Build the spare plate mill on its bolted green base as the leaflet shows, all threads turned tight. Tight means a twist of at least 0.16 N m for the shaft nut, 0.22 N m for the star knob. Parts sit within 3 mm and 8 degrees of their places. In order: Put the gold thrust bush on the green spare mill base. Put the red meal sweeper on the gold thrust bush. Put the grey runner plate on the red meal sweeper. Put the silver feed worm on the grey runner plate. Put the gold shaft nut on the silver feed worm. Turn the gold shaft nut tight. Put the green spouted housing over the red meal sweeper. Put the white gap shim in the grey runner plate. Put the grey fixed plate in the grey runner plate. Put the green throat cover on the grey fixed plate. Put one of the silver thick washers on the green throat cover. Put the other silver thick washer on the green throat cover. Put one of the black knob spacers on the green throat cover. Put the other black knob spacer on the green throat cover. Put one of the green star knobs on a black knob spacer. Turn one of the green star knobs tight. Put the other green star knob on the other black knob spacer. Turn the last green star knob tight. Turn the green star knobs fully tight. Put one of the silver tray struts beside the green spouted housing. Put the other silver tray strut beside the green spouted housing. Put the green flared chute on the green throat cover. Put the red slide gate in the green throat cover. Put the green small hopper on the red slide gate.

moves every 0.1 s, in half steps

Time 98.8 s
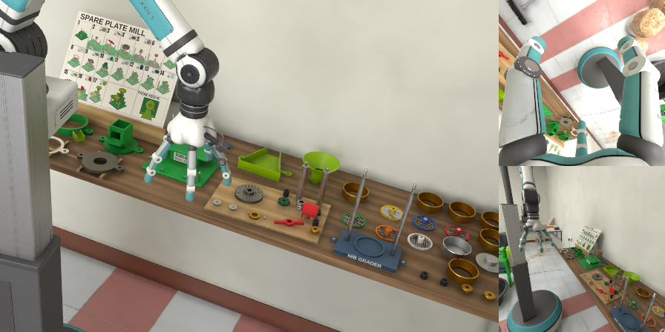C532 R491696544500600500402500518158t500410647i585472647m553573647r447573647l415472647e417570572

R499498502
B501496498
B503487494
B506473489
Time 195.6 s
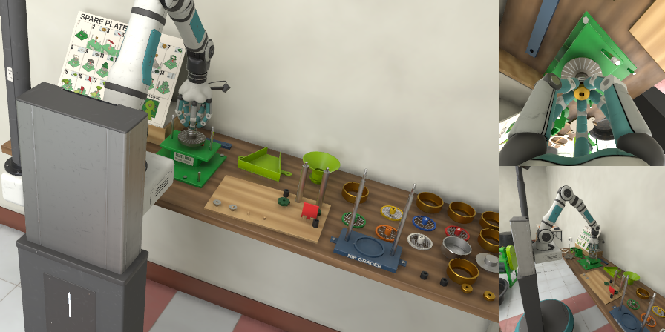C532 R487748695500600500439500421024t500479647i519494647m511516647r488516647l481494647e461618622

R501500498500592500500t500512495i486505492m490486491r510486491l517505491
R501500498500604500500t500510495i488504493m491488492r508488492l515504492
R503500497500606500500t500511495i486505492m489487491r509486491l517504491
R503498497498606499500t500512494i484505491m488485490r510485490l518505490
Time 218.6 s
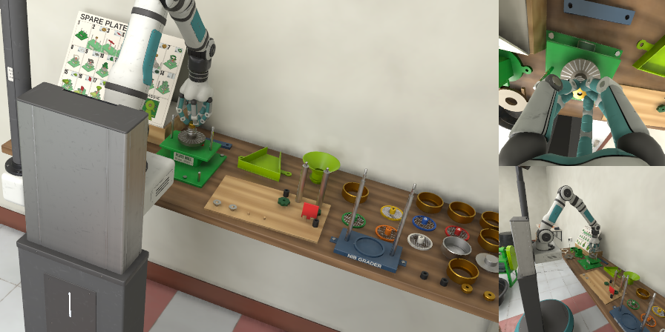C532 R488747695501600500548500413016t500482646i512493645m513506646r503516643l481489647e461618622

Rt500508496m485491491r494487497l521503488
Rt500506497i493506496m490493494r497491498l516503492
R494508492t500501500i498502499m497498499r499497500l504502499
R494506492499492502500t500499500i501500500m500501500r499500500l499501500
R495508490499454502500r499501500l499500500
R495508490499416502500t500499500i500500499m499501499r498501500l498500500
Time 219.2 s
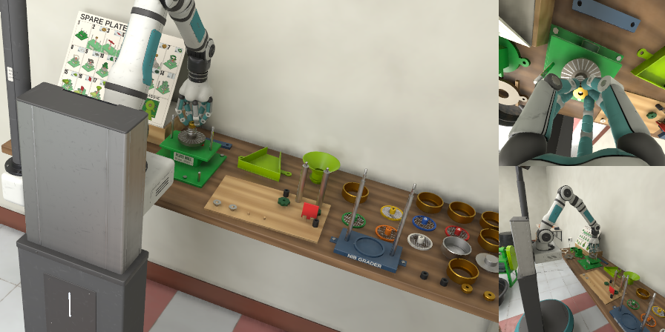C532 R487747695500600500566500425021t500480646i515492646m516508647r503517642l480489648e461618622

R495508493497396500500t500499500i500500499m499501499r498501501l498500500
R497504495497392500500t500497500i501499499m500502499r496503501l496499500
R498502493499392502500t500495500i505499499m501507499r492504502l496500500
R500500494500392500500t500495500i507499499m502510499r488504502l498502499
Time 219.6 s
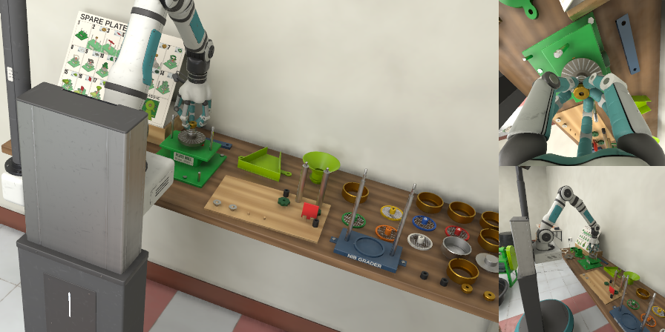C532 R487748695500600500600500494028t500476647i520491646m516513647r497521644l476489647e461618622

R500500497500394500500t500497500i507500500m501510499r486500503l500503500
R500498497500394500500t500501500i504501501m499507500r491498502l501503500
R500500497499394502500t500501500i501501501m498502501l500502500
R501498498500394500500l500501499
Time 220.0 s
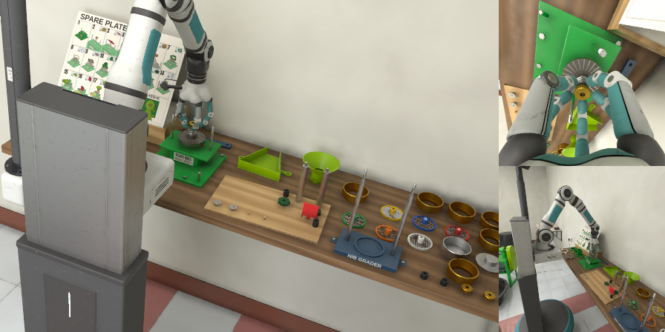C532 R486748695501600500576500566034t500476647i524492647m516521647r486520647l477492647e461618622

R501498498500394500500r499499500
R501498496500394500500m499499500
R501500496500394500500
R501498498500394500500
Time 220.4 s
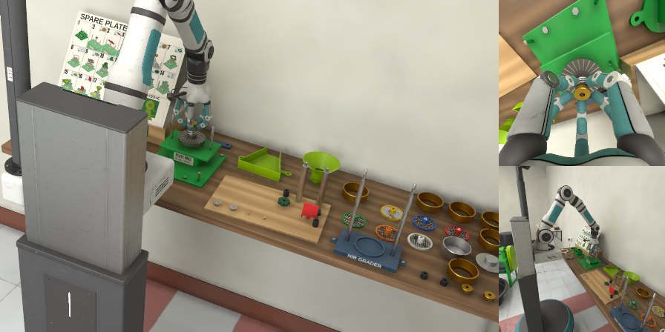C532 R487748694501600500508500600033t500475647i524492647m515520647r486520647l477492646e461618622

R501498498500394500500
R501498498500394500500
R500498497500394500500
R500498497500394500500
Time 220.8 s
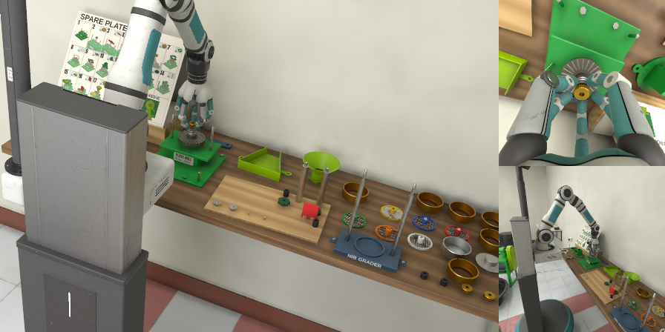C532 R487748695500600501435500576033t500475647i524492647m515520647r486520647l477492646e461618622

R500498497500394500500
R501500498500394500500
R501500498500394500500
R501498498500394500500
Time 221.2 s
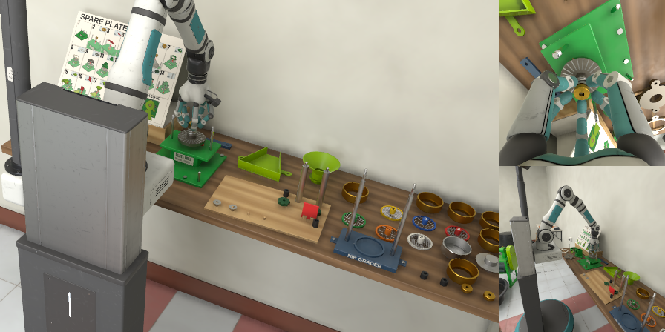C532 R487748695500600500400500509033t500475647i524492647m515520647r486520647l477492646e461618622

R501498496500392500500
R501498496500392500500t500501500i499500500m499499500r501499500l501500500
R501498498500394500500t500505500i496502500m497496500r503496500l504502500
R501496498500396500500i495502500
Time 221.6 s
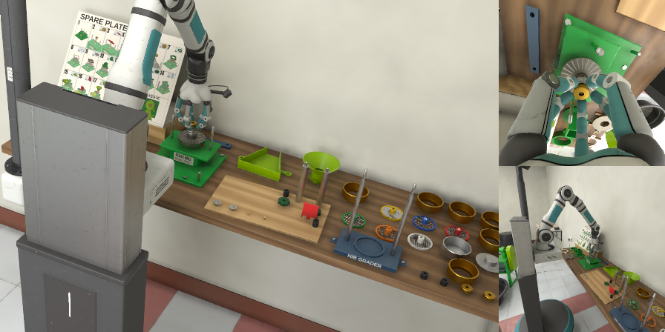C532 R487748695500600500423500436028t500478647i522493647m513518647r487518647l478493646e461618622

R500498497500426500500t500505500i495502500m496496500r503496500l504502500
R500500497500466500500t500501500i495501500m496495500r503496500l505501500
Ri495501500r501500500l505501500
R501498498t500503498i496501498m498497498r503497498l503501498
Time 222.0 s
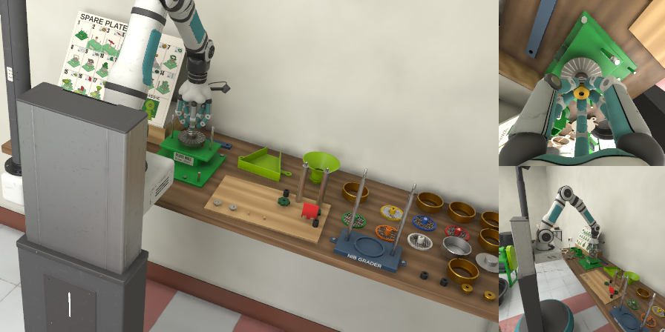C532 R487748695500600499441499419024t500479647i519494648m511515648r488516648l481494648e461618622

Rt500512494i486504491m491488491r509487491l513505492
R501498498t500519490i476508484m485479483r515479484l523508484
Rt500522487i472509480m483476479r517475480l528509480
Ri473508481l527509481
R500496497502502501500t500520488i473507481
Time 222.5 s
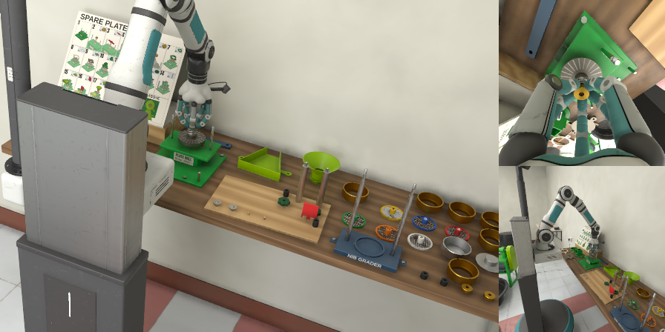C532 R487748695500600499441499419020t500481646i517495646m510514646r490515646l483494646e461619623

R500496497502524501500r515476481
R501496498500556500500l526510482
R501498498500576500500
R500496497500582500500i475510482m481479481r511474481l527505482
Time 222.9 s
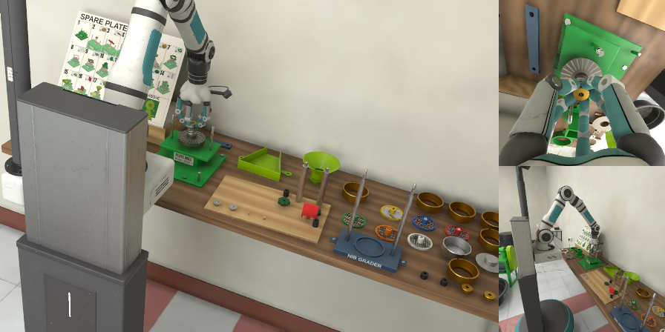C532 R487749694499600500414499450020t500482646i515490645m514510645r494517646l481500645e461619622

R501496498500584500500i477513483m479482482r509472481l528500482
R501496498500584500500i478517483m476484482l529496482
R500496497500584500500t500521487i480520483m474487482r506471482l529491483
R500494500500584500500i484523485m473490484r504470482l531486483
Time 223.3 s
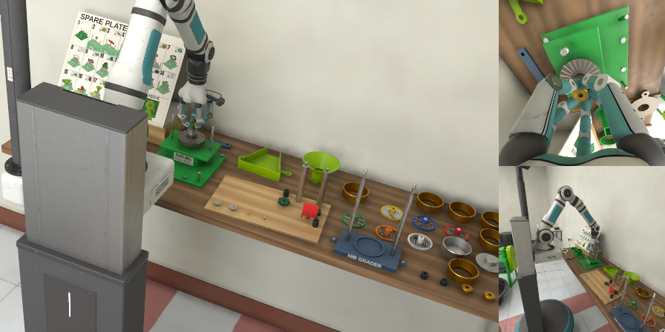C532 R486749694499600500400499508018t500481646i510487644m514506644r498517644l481507644e461618622

R502494501500584500500i486526485m473491484r501469482l532481482
R503494505501582498500m476494487r499470483l533476481
R508494507501568498500i484514486m477496488r497471484l534474481
R512494505503546500500i479501486m487483485r506480486l527491485
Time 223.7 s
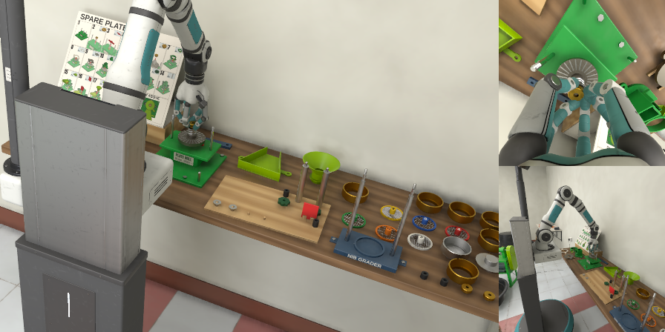C532 R485749694500600499418500557013t500478647i510503642m504509642r497512643l485510641e460618622

R515494505503532500500
R516494500503530500500
R516496500503528500500i481500486l518489491
R514496499501528498500
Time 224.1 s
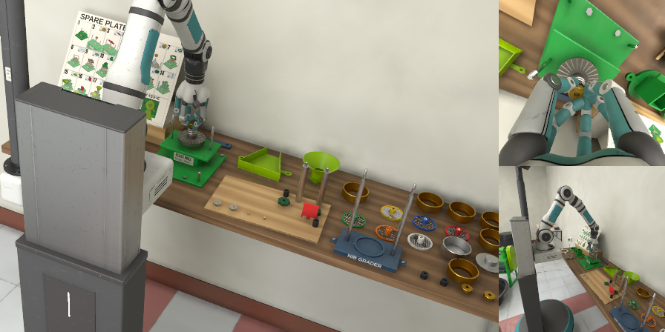C532 R485749695500600500431500573014t500478647i511501643m507507642r502513642l491512638e460618622

R514496499500544500500
R515496497500566500500
R515496497501580498500
R518496497501582498500
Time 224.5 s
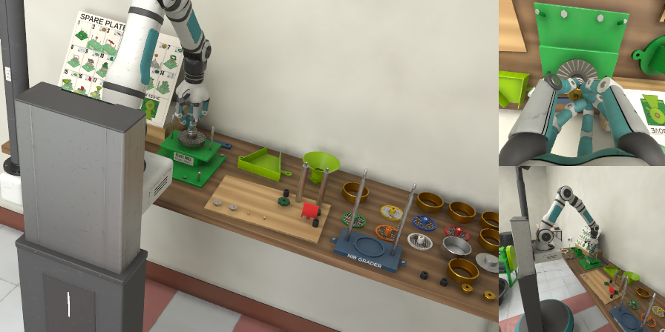C532 R484749695500600500472500596014t500480647i509494642m508503641r506515641l494514636e460618622

R520496496501584498500t500522487m486489487l514486495
R521496494501584498500
R521494491500568500500i484511487l511485496
R519494490500546500500t500521488i483512487m485491489r497476489l510486496
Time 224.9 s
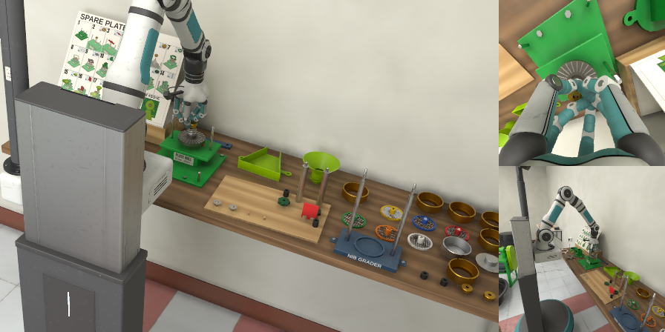C532 R484749696500600500525500597013t500482646i507490641m508500639r509515639l498513635e460619623

R519494487500532500500r497476489
R520496486500528497500
R520496486500528497500
R519494484498528499500
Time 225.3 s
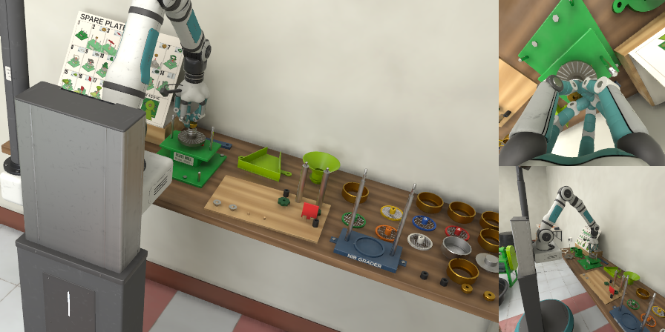C532 R484749697500600501544499590013t500484645i506491641m509498639r511515639l500512634e460619623

R519494484500544500500
R520494483500564500500
R518494482498562499500
R517496477497544500500t500520488i484513486m484493489r495476489l506492496
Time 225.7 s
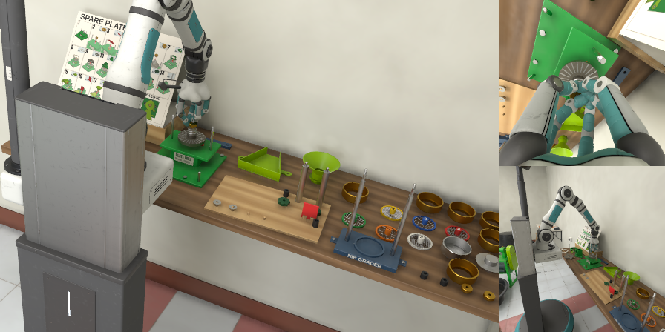C532 R485748696500600501576500566011t500485645i507490642m510498640r508513640l500504636e460618622

R513500485498532499500i483513486
R512506492498528499500l508499495
R512506492498526499500i482515485
R513506490498528499500
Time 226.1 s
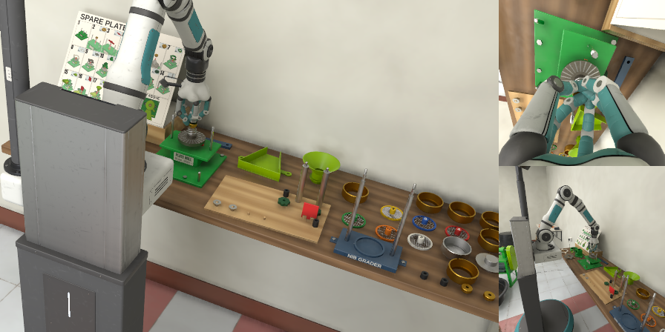C532 R485747695500600501587500549012t500485645i507488643m511497639r509512639l501503636e460618622

R511506491498544499500t500497501i509507504m497514507r483499507l486493511
R511506491497564500500m495511507r485496507l489494511
R509506489497578500500
R503512487497582500500m496509503l494498507
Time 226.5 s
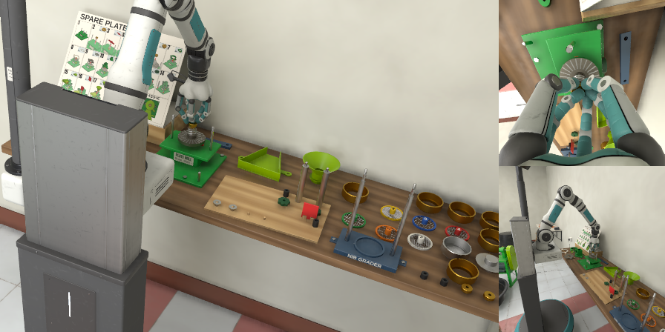C532 R487746696501600501600499503016t500479648i515493647m512506647r503513645l498497641e461618622

R500514487497584500500r490497502l495500506
R498514487496584502500
R498516487497582503500l497502507
R498516490499582502500t500504498i496502498m493498497r494492499l498503506
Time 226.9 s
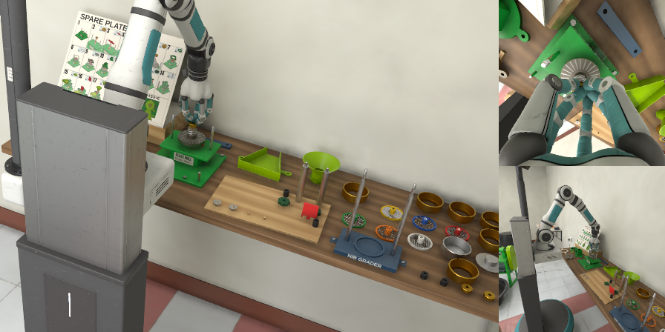C532 R487746695501600501584500446018t500481647i517495647m512510647r500516646l504497643e461618622

R498516490499582502500t500506497i491503496m491494495r496487497l497503500
R499518492499582502500t500506497i489503494m490493494r499486495l495503498
R499520492497560503500t500506497i488503493m490493494r499484494l496504497
R495516493497526503500t500506497i489504494m490494495r499485494l500503498
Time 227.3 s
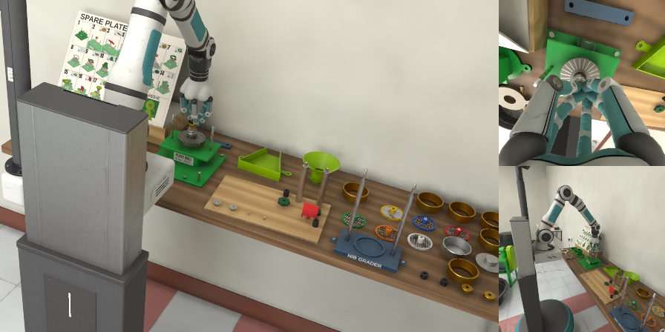C532 R488746695501600501549500413012t500485644i512494645m510507645r501515645l501499641e461618621

R492516493m490494495r499485494
Rt500506498i490505494m490493494r500484494l504502498
Rt500506497i489505493m490491493r504486493l505502497
Rt500504499i492504495m492494495r502489495l501501499
R492514493t500497500i501501498m498503498r496497498l489497502
R492514493499468502500t500491502i510499501m504511501r490505501l479493505
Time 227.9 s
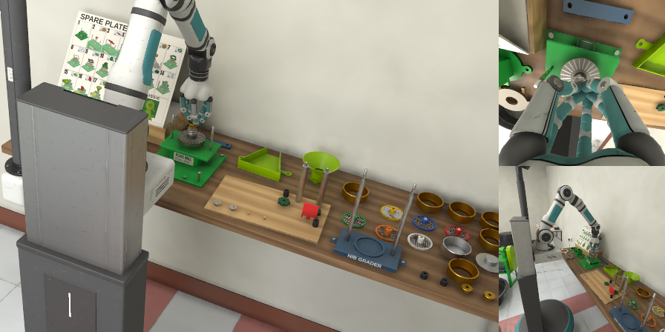C532 R488746695500600501550500413012t500486643i512494644m510507644r501516644l497500641e461618621

R492516493497426500500t500489503i511498502m505512502r488507502l477492506
R492514493497400500500t500488504r489507502
R495512493499392502500t500491502m502506501r491504501l480494507
R498508493499392502500t500498501r493499501l476493510
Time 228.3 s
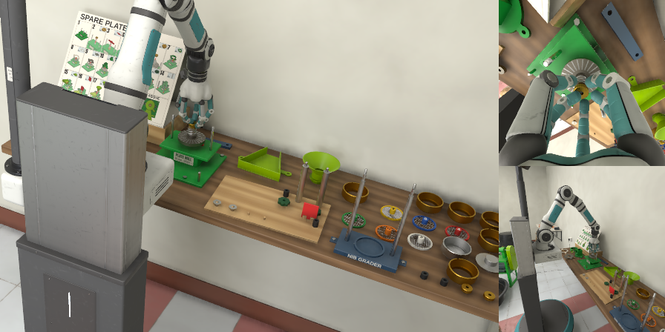C532 R487747695500600500594500466034t500473647i522493647m514519646r488522646l491496638e460618622

R499508492497392500500t500501500r496498501l474492511
R499508492498392499500i501500500l472493511
R499510492500390500500r500499500l472493511
R499512492499390502500l471494511
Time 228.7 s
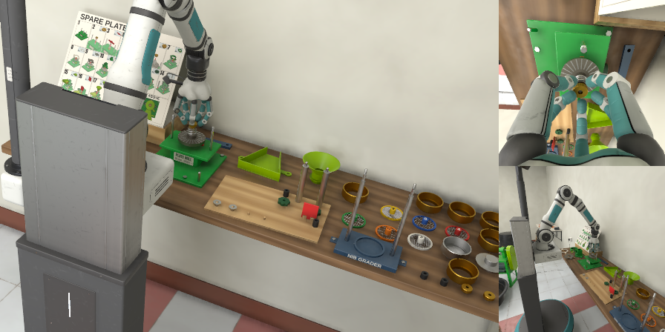C532 R486746695501600501591499542034t500475647i523492647m514520646r485520647l484492641e460618622

R502514491499392502500l470494511
R504514493500392500500l469495511
R505514491500390500500l468496511
R505514494500390500500l466497512
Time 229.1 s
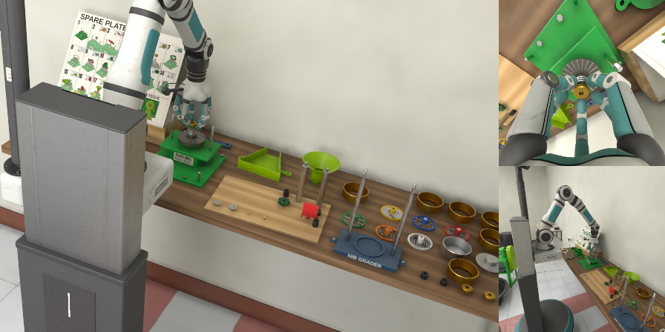C532 R486748694500600500535500594034t500475647i523492647m514520646r485520647l462487651e460618622

R505510497500392500500l491503503
R500500497500392500500l515505496
R498498496500394500500l521506494
R500498497500394500500
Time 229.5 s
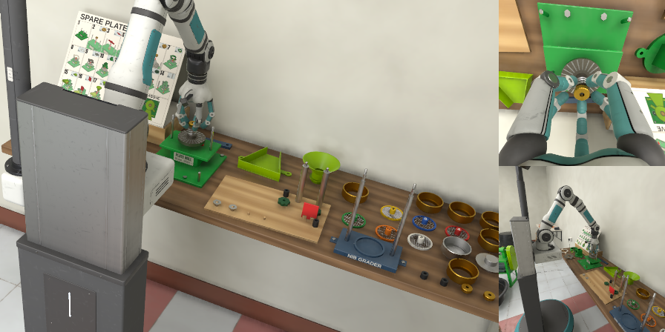C532 R487748694500600500458500591034t500475647i523492647m514520646r485520647l472491648e461618622

R501498498500394500500
R501498498500394500500
R503498497500394500500
R501498496500394500500
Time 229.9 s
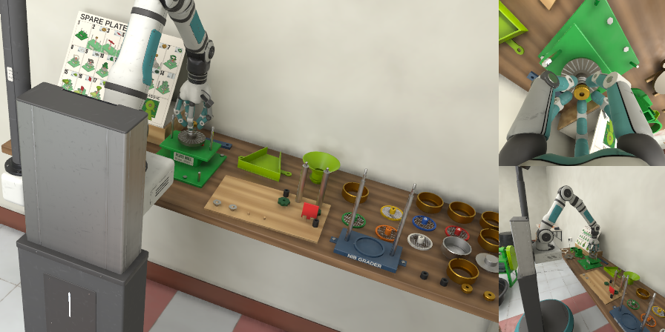C532 R487748695500600500406500535034t500475647i523492647m514520646r485520647l476492647e461618622

R500498497500394500500
R500498497500394500500
R501500498500394500500
R501498498502394501500t500504500i497501500m498498500r503496500l504501500
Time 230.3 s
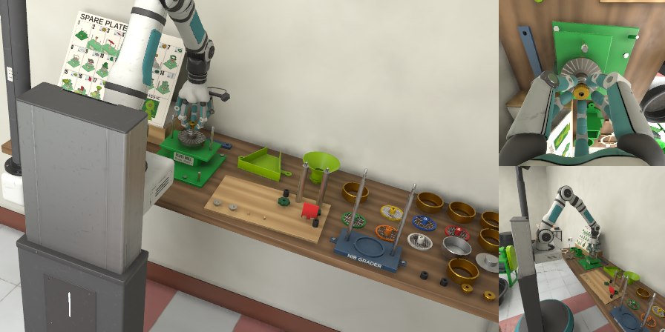C532 R487748695500600500409500459033t500475647i523492647m514520646r485520647l476492647e461618622

R501498498502394501500t500506500i495502500m497497500r504495500l505502500
R500496497500410500500m497496500l505502500
R500500497500450500500t500506500i495502500m497496500r504495499l506502500
R500500497500484500500t500501499i495502500m497496500r501499499l506502500
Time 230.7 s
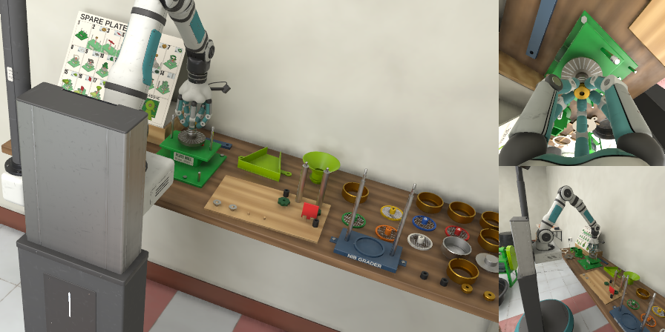C532 R487748695500600500441500419024t500480648i520494647m512516647r488516647l481494648e461618622

Rt500503498i496501498m499498499r502497498l504501498
R501498496t500511493i485504491m492489492r509487491l514505491
Rt500519489i476507483m486481484r515479484l524508483
Rt500523487i471508480m484477481r518475480l529510479
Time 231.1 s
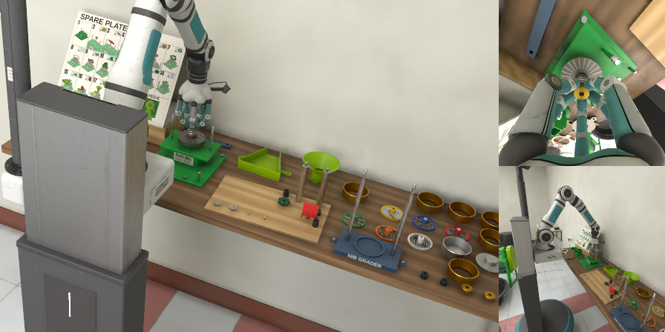C532 R487748695500600500441500419020t500481646i518495646m510514645r490515646l483494646e461618622

Rr517476481
Rm485478483
R501496498500512500500t500521487
R501498498500544500500
R501498498500570500500
R501498496500582500500m482480482r513474481l528507480
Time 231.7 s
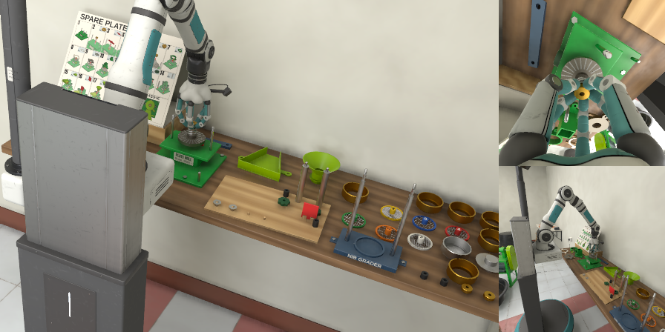C532 R487748695500600500421500439020t500482646i516492646m513512645r492516646l482498646e461618622

R501498496500582500500i474512481m480482482l529503480
R500498497500582500500i476516482m478484483r510472482l530498481
R500496497500584500500i479519482m476487483r507471481l531493481
R500496500500584500500t500521487i482522483m475489484r505470482l532488481
